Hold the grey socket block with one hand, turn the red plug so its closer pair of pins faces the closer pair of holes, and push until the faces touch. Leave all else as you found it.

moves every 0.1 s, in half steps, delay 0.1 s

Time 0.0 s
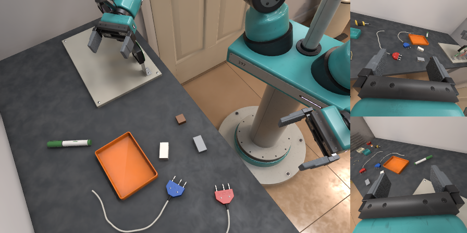C558 R442633385471523407405504531094 L554634310405518475473487595094

hold
R506500485504498498500 L490504506504506498500
R518500462508496493500 L476508514511518493500
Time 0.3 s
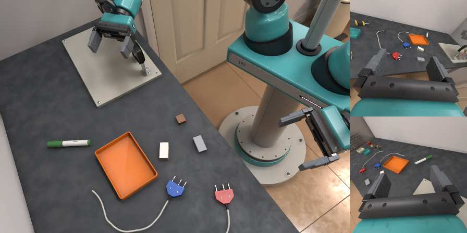C558 R442633385471523407405504531094 L553634310405518476473487595094

R526498443511494488500 L466514519517524487500
R527498437511494488500 L459516523517526482500
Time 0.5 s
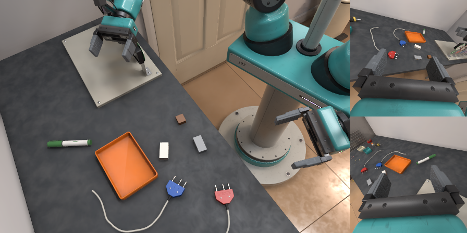C558 R444633381473526407405505529094 L551635311404521482479484596094

R529498434511494488500 L453518526515526478500
R531500435511494488500 L449520528511524474500
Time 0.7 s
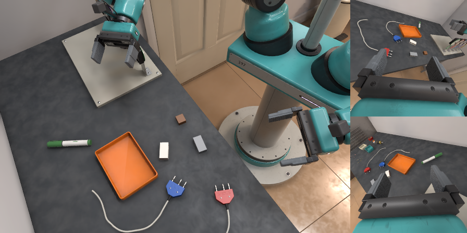C558 R448633373477533408404509527094 L545637314404529496489477597094

R529500434513492489500 L448522530507524472500
R529500434513492489500 L449522528505522471500
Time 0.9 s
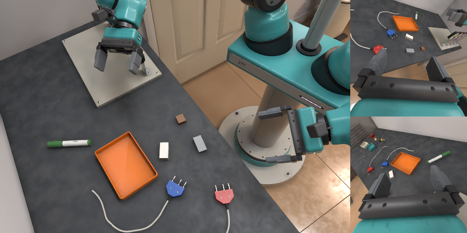C558 R451633365481538409404512525094 L540640318408539506496474597094

R531500435511494488500 L451522525502518469500
R530500436511494488500 L454520524497514468500
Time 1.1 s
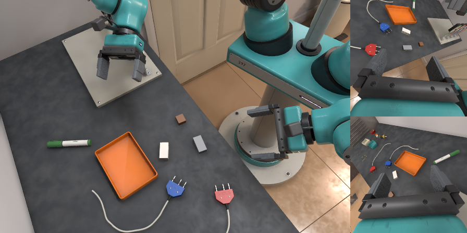C558 R454633358485543411404515523094 L534643321414548515501473596094

R530500436513494489500 L452520523493508468500
R528500440512494491500 L448522523487502470500
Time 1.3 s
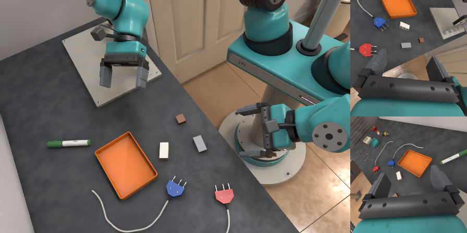C558 R458633351490547413404518521094 L529645323421559518503474597094

R524502447510494490500 L440524523483494477500
R522502455510494490500 L435526525479486484500
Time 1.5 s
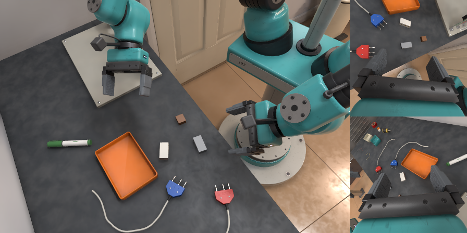C558 R460633345493551414404521520094 L523647326428568515501479598094

R518502462509496492500 L440524523481482489500
R513502473506498494500 L458518517484484495500
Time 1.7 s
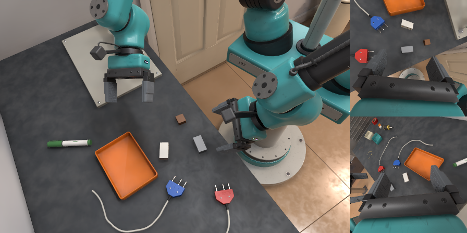C558 R463633340497555416405524519094 L516650328431572506494487599094

R509502480505498496500 L476516509488486497500
R507504483505498496500 L479514509489488498500
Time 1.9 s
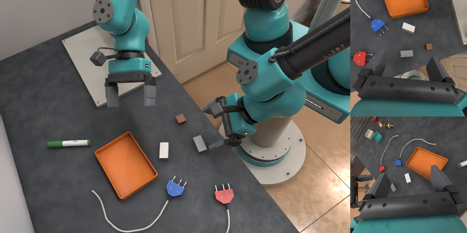C558 R464634338499556417405525519094 L512652329432573498488492599094

R509504484505498496500 L476510509490488501500
R511504481506496494500 L477510508491486504500
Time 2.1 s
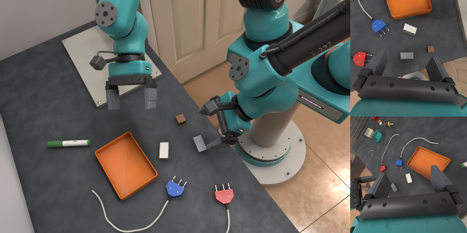C558 R465634336500558419405526518094 L510654330433574492484496599094

R513506473509494492500 L474514508489486507500
R514510471513494489500 L477516508490486513500
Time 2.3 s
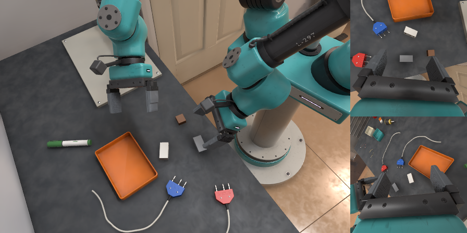C558 R466634334502559420406528518094 L508655331433573488480499598094

R514514480514494487500 L484514507494488518500
R508512491511494488500 L490508506499492518500
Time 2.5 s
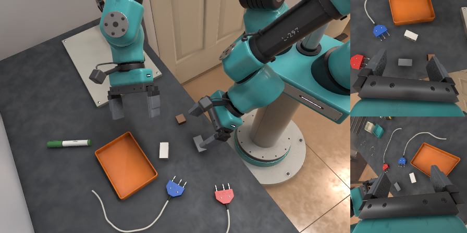C558 R467636331508564424407532517094 L505657332430568480474502597094

R502506497
hold
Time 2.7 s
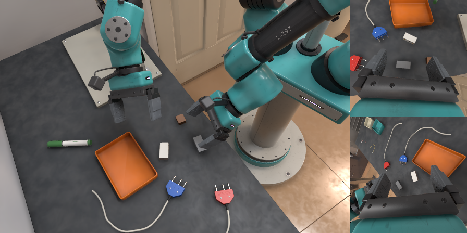C558 R468637330512566426407534516094 L504657332427565478472500596094

hold
hold
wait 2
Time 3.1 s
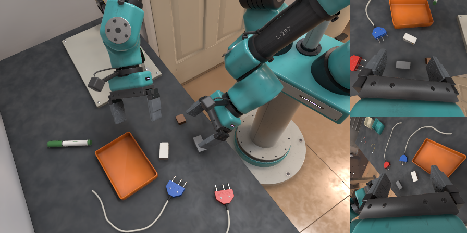C558 R468637330512566426408535516094 L504657332426564478472500596094

hold
L495538493500496500478
L490572485500492500500
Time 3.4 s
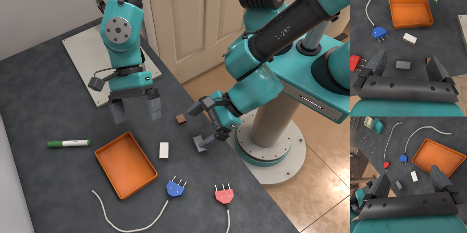C558 R468637330512566426408535516094 L504657332426564478472500596094

R500502500 L489580487
L495564493500496500500
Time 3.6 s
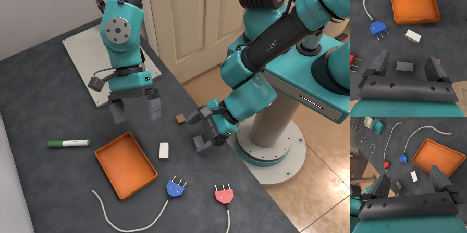C558 R468637330512566426408535516094 L502667330427564476468500595080

L498550499
L500532500500500500460
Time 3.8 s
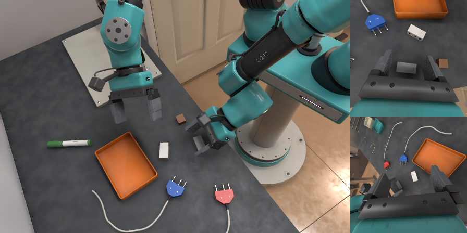C558 R468637330512566426408535516094 L502672330428564475468500595072

L500518500500500500460
L500508500500500500460
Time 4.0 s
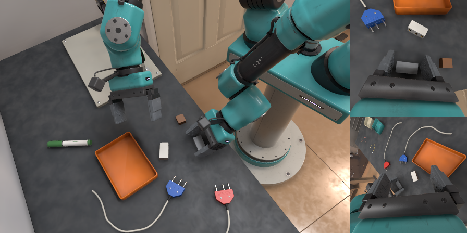C558 R468637330512566426408535516094 L502677330428564475468500595059

L500502500500500500460
L500500500500500500490
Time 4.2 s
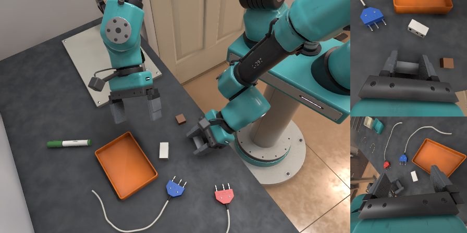C558 R468637330512566426408535516094 L502677330427564475468500595050

L500500500500500500490
L500500500500500500490
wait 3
L503474490502498504500
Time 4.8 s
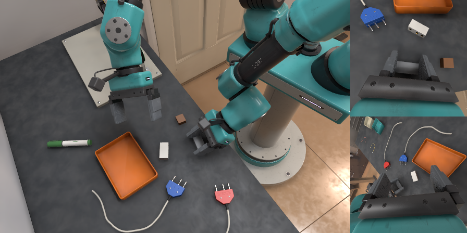C558 R468637330512566426408535516094 L502677330427564475467500595050

L507450481505496503500
L510446475517494498500
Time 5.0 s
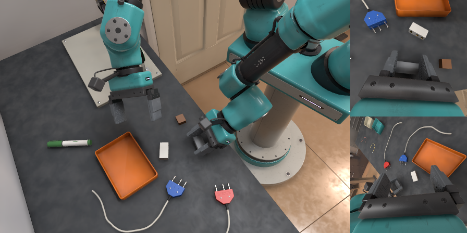C558 R468637330512566426408535516094 L502675329427564475467499594050

L510456471530490492500
L508462466536490490500
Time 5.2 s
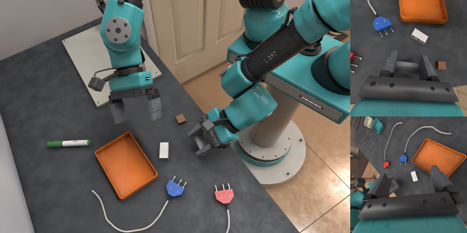C558 R468637330512566426408535516094 L504668326428566478464491593050

L508462463536492493500
L507464460537492496500
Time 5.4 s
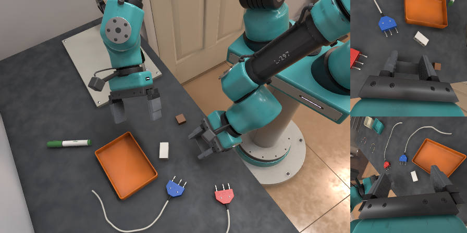C558 R468637330512566426408535516094 L504664322431571485459480589050

L505466459537492496500
L502468457539494497500
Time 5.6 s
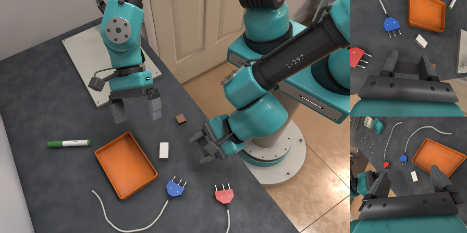C558 R468637330512566426408535516094 L505660317433574493456469584050

L498466455539496500500
L495468456538498501500
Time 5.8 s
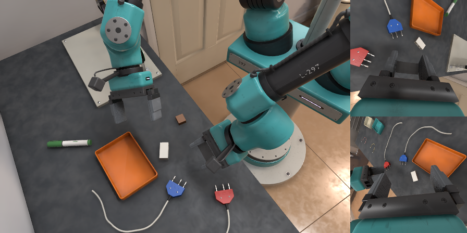C558 R468637330512566426408535516094 L505657314434575499454460579050

R505502496502498501478 L494468458538500501500
R533512480506496510500 L493470457539502504500
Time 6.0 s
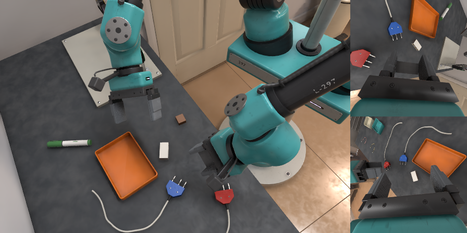C558 R468637330512566426408535516094 L505653308433573512454446570050

R564522461511494520500 L490470457538502506500
R585528449511490525500 L487470458537504508500
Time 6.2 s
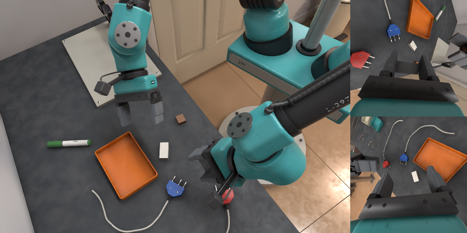C558 R473639327510569428406530515076 L504649303432569523455435562050

R587532449509488524500 L486472460537508512500
R587534446504488521500 L486474460536510514500
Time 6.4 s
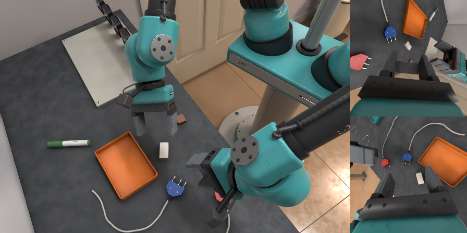C558 R482642321507573432403520512072 L502646299430563533458426553050

R587534442498486520500 L485474461535510516500
R584536442494486518500 L485474466532512516500
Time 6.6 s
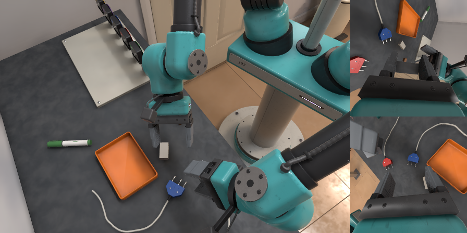C558 R492646315504574433401512507072 L501643294429554544464417544050

R582538441492488514500 L485474466531516518500
R579542439491488511500 L484476468531518518500
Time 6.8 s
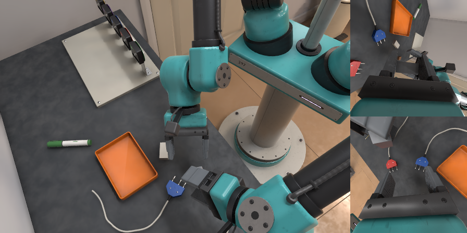C558 R501650309503572431400506502072 L499640291428544553471411535050

R575546437491486511500 L487478467528520519500
R573550438489486507500 L487480470523520520500
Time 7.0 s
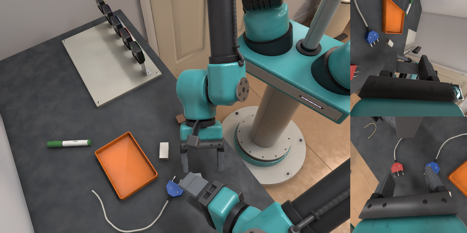C558 R509655303503571429400502497072 L498637287429533563480406526050

R567554444487486502500 L492484474520518518500
R547552458489490498500 L495490485512512511500
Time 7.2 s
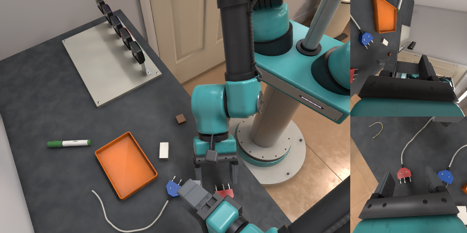C558 R517661296506568427400499492072 L497635284432522570489403520050

R528544472492494498500
R512526486497496498500 L499500502502500501500
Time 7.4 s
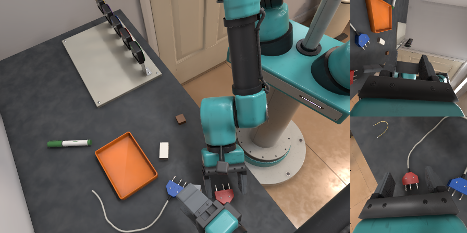C558 R521666292509565425401500488072 L497634282434517573493402517050

hold
hold
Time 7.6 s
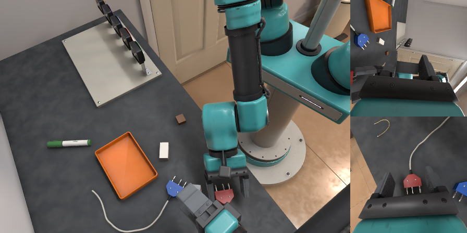C558 R522668291510564424401500487072 L497634282434517573493402516050

hold
hold
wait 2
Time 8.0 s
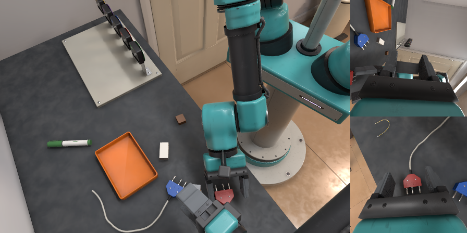C558 R522668291510564424401500487072 L497634282434517573493402516050

R497518494500498500500
R496534491
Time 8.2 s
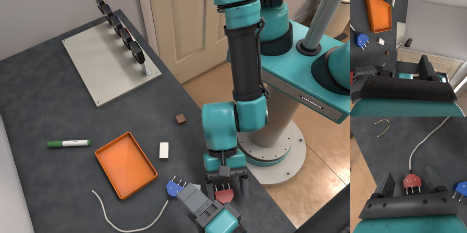C558 R522668291510564424401500487072 L497634282434517573493402516050

R497536494500498500500
R498524499500500500460
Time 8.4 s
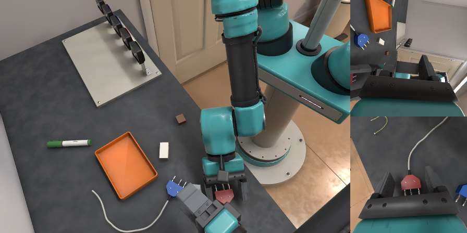C558 R522673290511564424401500486072 L497634283434517573493402516050

R498514499500500500460
R500506500500500500460
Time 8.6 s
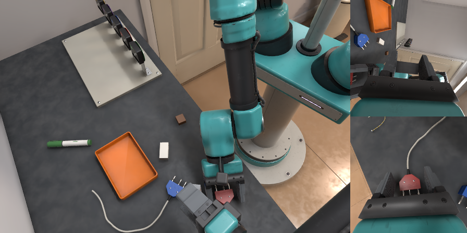C558 R522675290511564424401500486064 L497634283434517573493402516050

R500502500500500500460
R500500500500500500460
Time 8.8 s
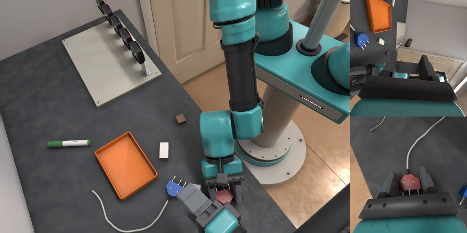C558 R521675290511564424401500486048 L497634282434517573493402516050

R500500500500500500490
R500500500500500500490
R500500500500500500490
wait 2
R496476507499498502500 L503498502
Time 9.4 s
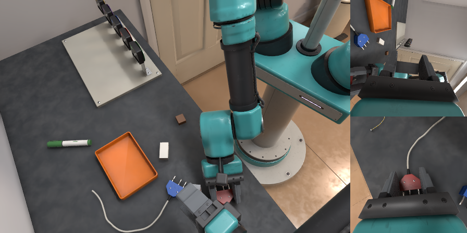C558 R521675289511564424401500486048 L497634282434517573493402516050

R492452514495496504500 L506498506
R490452517487492511500 L508498507
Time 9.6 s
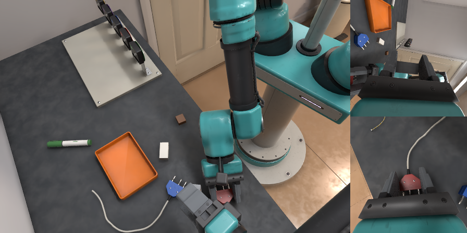C558 R521674290511564424401500485048 L497634283434517573493402516050

R488464516480488519500 L509498508
R487468515475484523500 L508496509
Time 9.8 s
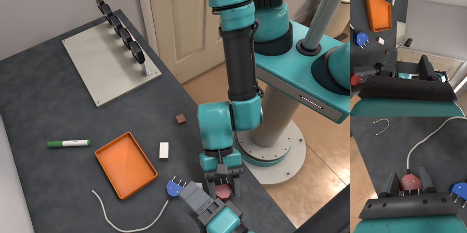C558 R520669291511562423401497484048 L497634283434517573493402516050

R485468519475484523500 L508498509
R484468521474484524500 L510500510
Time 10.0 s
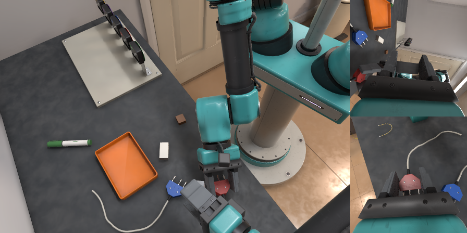C558 R519665293510557418403488479048 L498634284434517573493402516050

R484468521474484524500 L510498510
R483470522473482523500 L510496510
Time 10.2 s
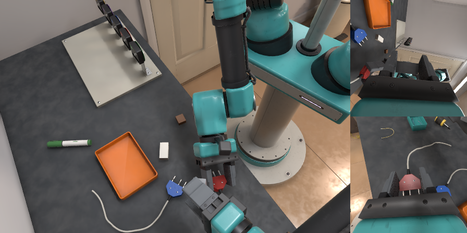C558 R517661296511548413407474474048 L500634286434517573493402516050

R482470524474482522500 L510496510
R483472522475484523500 L509498512
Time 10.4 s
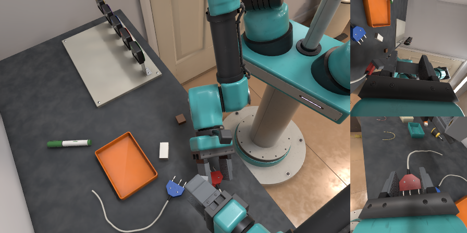C558 R515657298513540409412463471048 L501633287434517573493402516050

R483472522474484524500 L508500514
R483472522473482523500 L507498511
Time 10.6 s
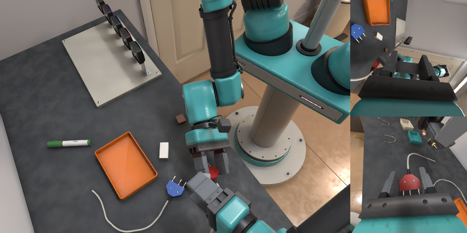C558 R513654301516532407417453470048 L502633288434517573493402516050

R483472522473482523500 L507498511
R484474521475484523500 L507498511
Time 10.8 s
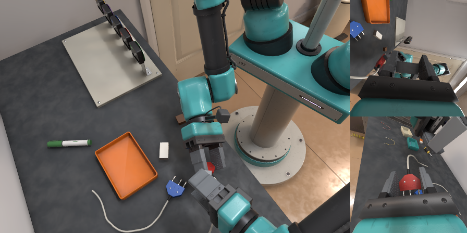C558 R511651303519524405424443470048 L503633289434517573493402516050

R485474519475484523500 L505498512
R486478517474482524500 L504500509
